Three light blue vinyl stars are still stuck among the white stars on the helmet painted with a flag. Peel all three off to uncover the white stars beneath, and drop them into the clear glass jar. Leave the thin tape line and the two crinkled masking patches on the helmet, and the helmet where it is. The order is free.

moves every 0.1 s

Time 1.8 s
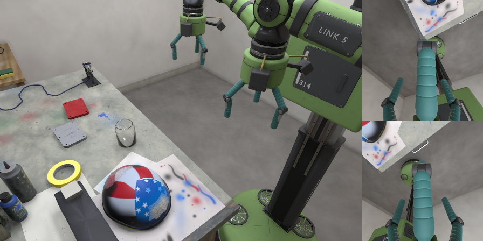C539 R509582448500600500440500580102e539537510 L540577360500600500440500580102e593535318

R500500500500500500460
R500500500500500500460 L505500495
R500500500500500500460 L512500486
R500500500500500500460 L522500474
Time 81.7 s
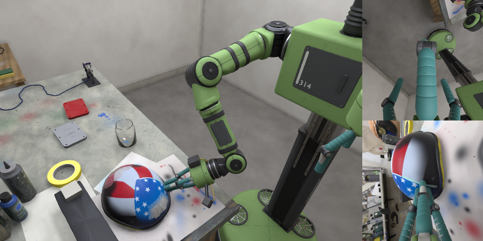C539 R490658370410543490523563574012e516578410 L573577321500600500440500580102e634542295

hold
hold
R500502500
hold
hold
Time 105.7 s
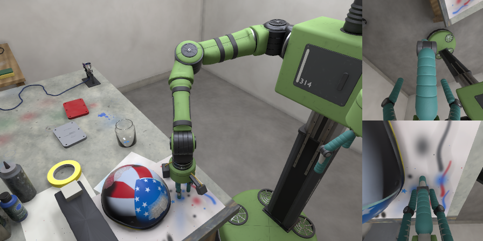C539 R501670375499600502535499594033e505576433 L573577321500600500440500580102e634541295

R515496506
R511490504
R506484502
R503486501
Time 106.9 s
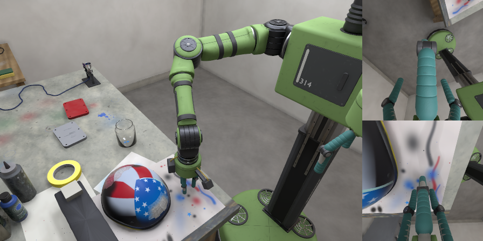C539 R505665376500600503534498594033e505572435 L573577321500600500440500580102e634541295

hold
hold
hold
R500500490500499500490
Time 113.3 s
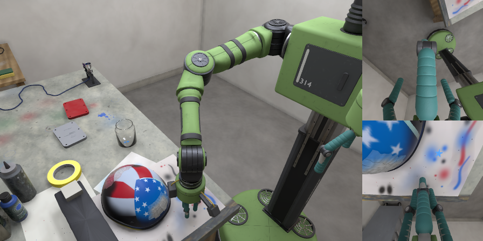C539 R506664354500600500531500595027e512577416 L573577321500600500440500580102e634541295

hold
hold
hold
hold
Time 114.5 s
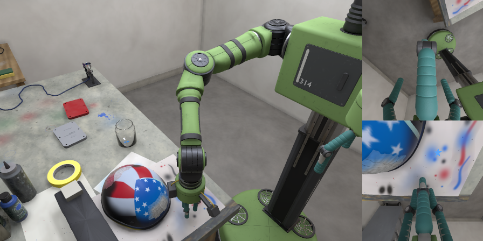C539 R506664354500600500531500595027e512577416 L573577321500600500440500580102e634541295

R495501518
R491502531e487491525
R489504539
R489506540
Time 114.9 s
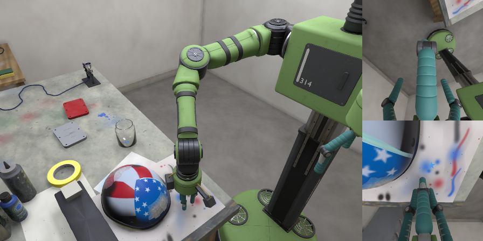C539 R503665362500600500531500595027e509575422 L573577321500600500440500580102e634541294

R491509538
R493510530
R495509522
R496507513
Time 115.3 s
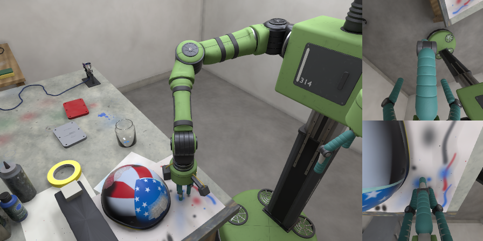C539 R501668371500600500531500595027e506574430 L573577321500600500440500580102e634541294

hold
R499502503
hold
hold
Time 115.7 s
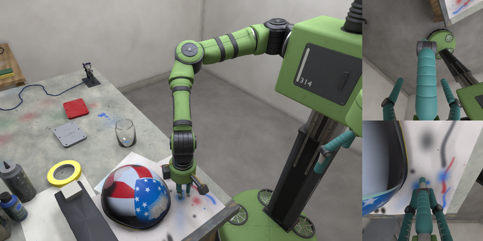C539 R501668373500600500531500595027e506575432 L573577321500600500440500580102e634541294

hold
hold
hold
hold
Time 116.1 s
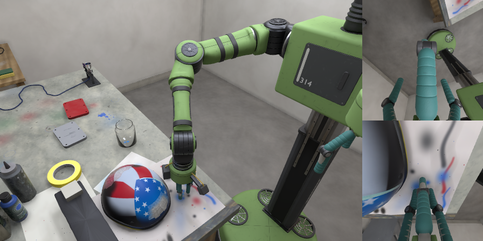C539 R501668373500600500531500595027e506575432 L573577321500600500440500580102e634541294

hold
hold
hold
hold
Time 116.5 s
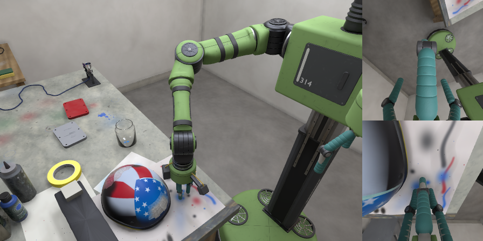C539 R501668373500600500531500595027e506575432 L573577321500600500440500580102e634541294

hold
hold
hold
hold
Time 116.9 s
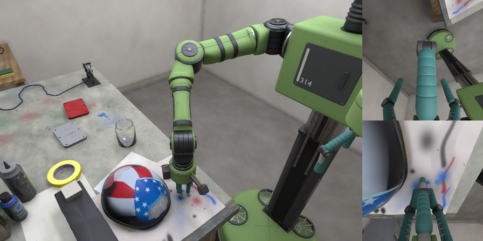C539 R501668373500600500531500595027e506575432 L573577321500600500440500580102e634541294

hold
hold
hold
hold
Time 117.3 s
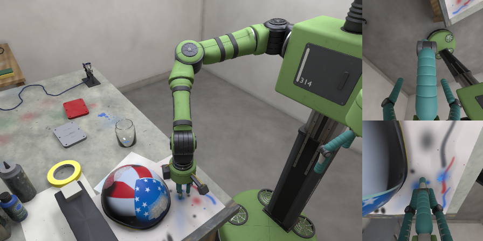C539 R501668373500600500531500595027e506575432 L573577321500600500440500580102e634541294

hold
hold
hold
hold
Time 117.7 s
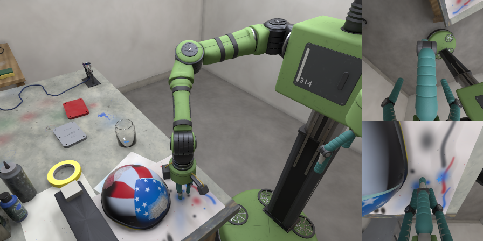C539 R501668373500600500531500595027e506575432 L573577321500600500440500580102e634541294

hold
hold
hold
hold
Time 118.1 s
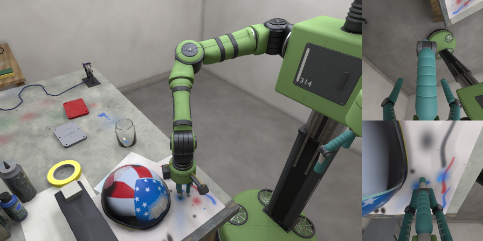C539 R501668373500600500531500595027e506575432 L573577321500600500440500580102e634541294

hold
hold
hold
hold
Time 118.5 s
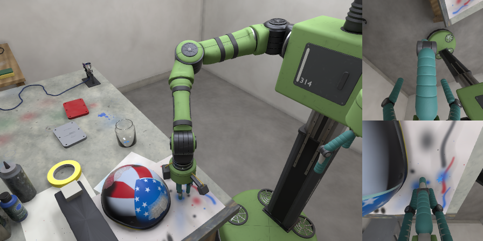C539 R501668373500600500531500595027e506575432 L573577321500600500440500580102e634541294

hold
hold
hold
hold
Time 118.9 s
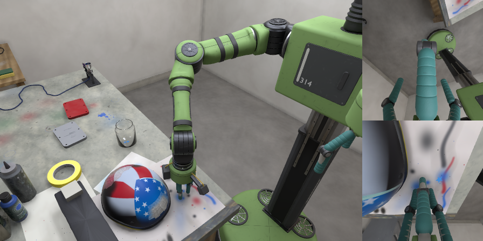C539 R501668373500600500531500595027e506575432 L573577321500600500440500580102e634541294

hold
hold
hold
hold
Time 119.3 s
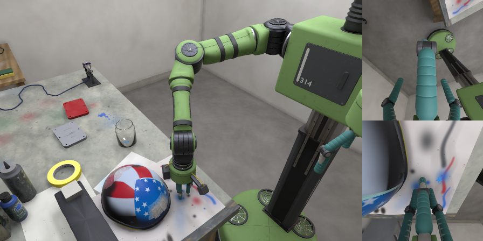C539 R501668373500600500531500595027e506575432 L573577321500600500440500580102e634541294

hold
hold
hold
hold
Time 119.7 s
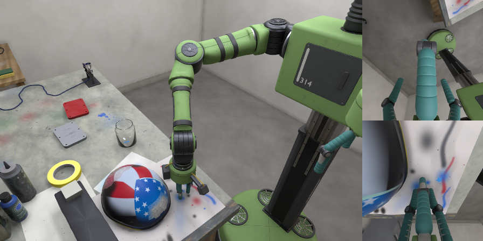C539 R501668373500600500531500595027e506575432 L573577321500600500440500580102e634541294

hold
hold
hold
hold
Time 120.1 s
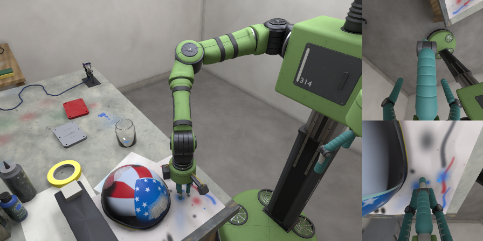C539 R501668373500600500531500595027e506575432 L573577321500600500440500580102e634541294

hold
hold
hold
hold
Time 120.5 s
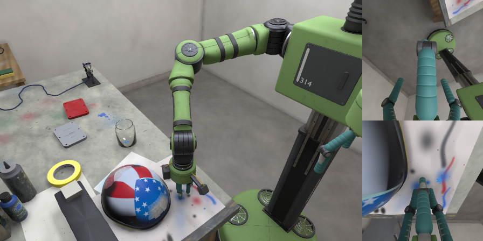C539 R501668373500600500531500595027e506575432 L573577321500600500440500580102e634541294

hold
hold
hold
hold
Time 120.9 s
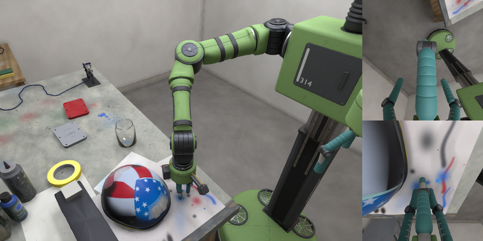C539 R501668373500600500531500595027e506575432 L573577321500600500440500580102e634541294

hold
hold
hold
hold
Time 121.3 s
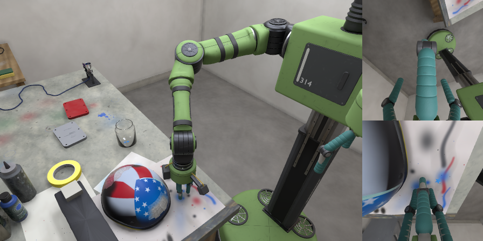C539 R501668373500600500531500595027e506575432 L573577321500600500440500580102e634541294

hold
hold
hold
hold
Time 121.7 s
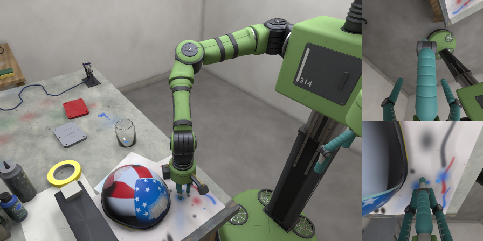C539 R501668373500600500531500595027e506575432 L573577321500600500440500580102e634541294

hold
hold
hold
hold
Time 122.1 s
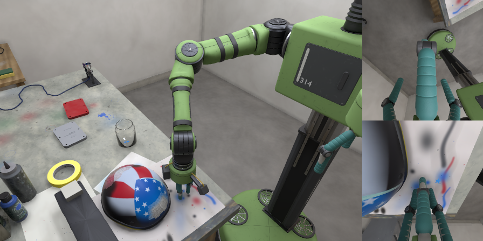C539 R501668373500600500531500595027e506575432 L573577321500600500440500580102e634541294

R503499506500505500495 Le499504501
R507499513500509500500
R510499520499514500500
R511500523499516500500
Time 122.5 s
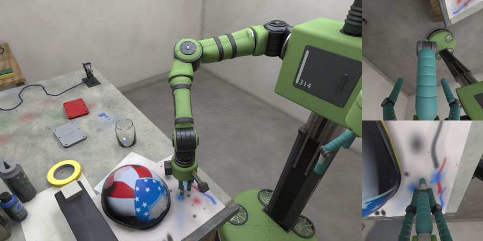C539 R503668376500600500539500592022e505575435 L573577321500600500440500580102e634542295

R511501521499515500500
R509502517500512500500
R506502510500508499500
hold
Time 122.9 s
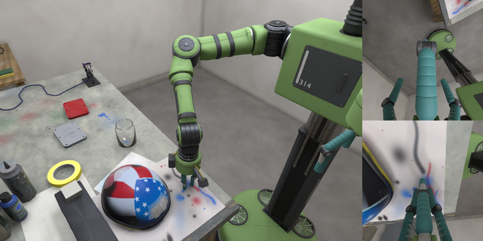C539 R505669381500600499550501586022e504574440 L573577321500600500440500580102e634542295

hold
hold
hold
hold
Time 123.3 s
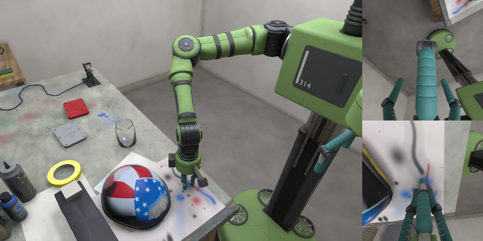C539 R505669381500600499551500586022e504574440 L573577321500600500440500580102e634542295

hold
hold
hold
hold
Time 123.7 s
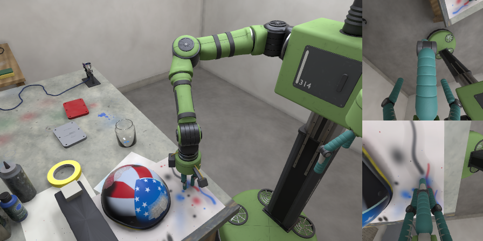C539 R505669381500600499551500586022e504574440 L573577321500600500440500580102e634542295

hold
hold
hold
hold
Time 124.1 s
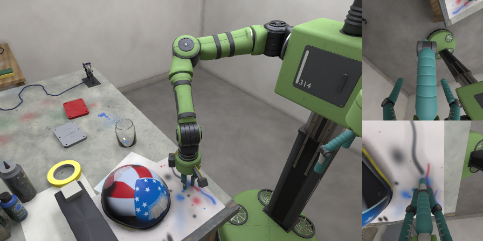C539 R505669381500600499551500586022e504574440 L573577321500600500440500580102e634542295

hold
hold
hold
hold
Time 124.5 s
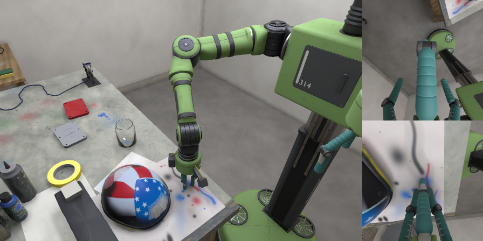C539 R505669381500600499551500586022e504574440 L573577321500600500440500580102e634542295

hold
hold
hold
hold
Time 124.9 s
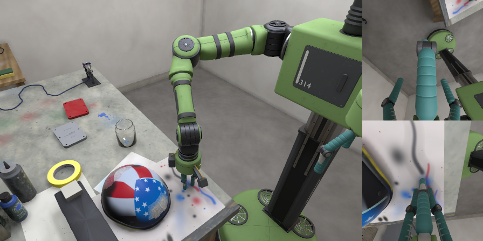C539 R505669381500600499551500586022e504574440 L573577321500600500440500580102e634542295

hold
hold
hold
hold
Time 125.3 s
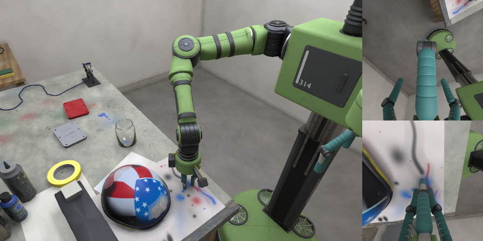C539 R505669381500600499551500586022e504574440 L573577321500600500440500580102e634542295

hold
hold
hold
hold
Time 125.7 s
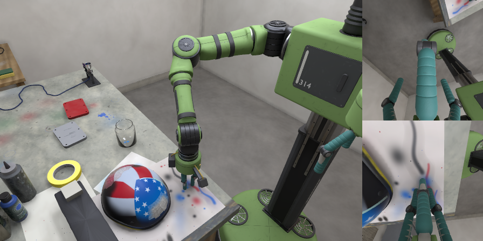C539 R505669381500600499551500586022e504574440 L573577321500600500440500580102e634542295

hold
hold
hold
hold
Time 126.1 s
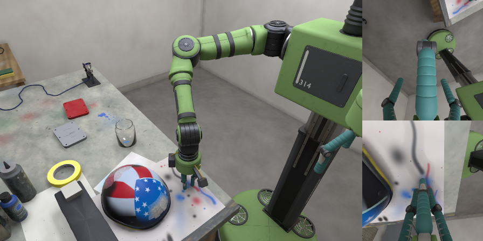C539 R505669381500600499551500586022e504574440 L573577321500600500440500580102e634542295

hold
hold
hold
hold
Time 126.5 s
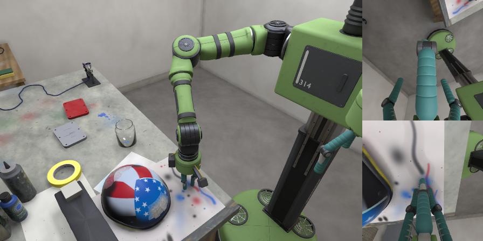C539 R505669381500600499551500586022e504574440 L573577321500600500440500580102e634542295

hold
hold
hold
hold
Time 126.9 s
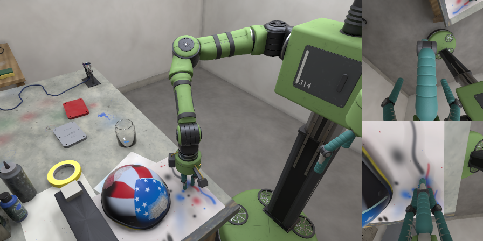C539 R505669381500600499551500586022e504574440 L573577321500600500440500580102e634542295

hold
hold
hold
hold
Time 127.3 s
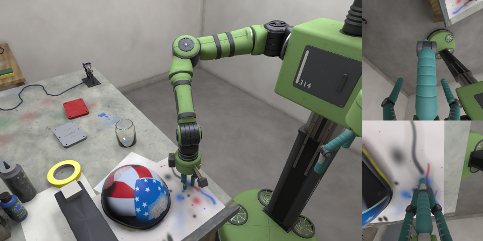C539 R505669381500600499551500586022e504574440 L573577321500600500440500580102e634542295

hold
hold
hold
hold
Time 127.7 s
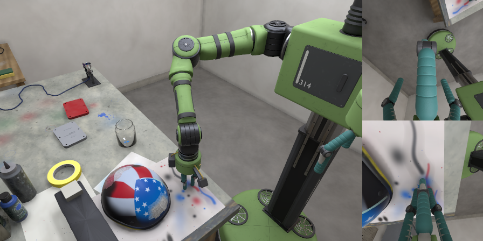C539 R505669381500600499551500586022e504574440 L573577321500600500440500580102e634542295

hold
hold
hold
hold
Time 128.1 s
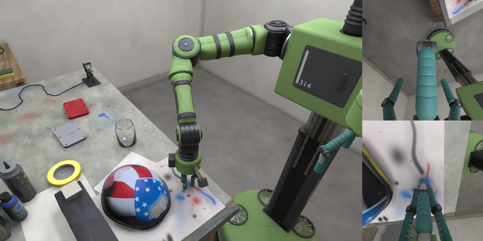C539 R505669381500600499551500586022e504574440 L573577321500600500440500580102e634542295

hold
hold
hold
hold
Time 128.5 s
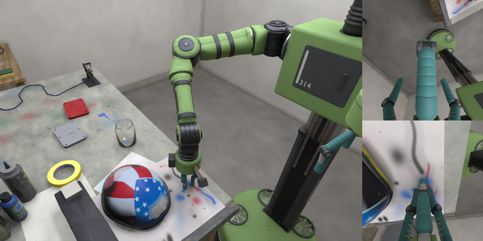C539 R505669381500600499551500586022e504574440 L573577321500600500440500580102e634542295

hold
hold
hold
hold
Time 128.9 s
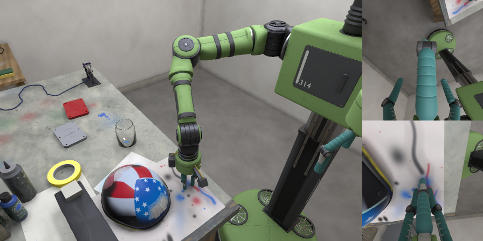C539 R505669381500600499551500586022e504574440 L573577321500600500440500580102e634542295

hold
hold
hold
hold
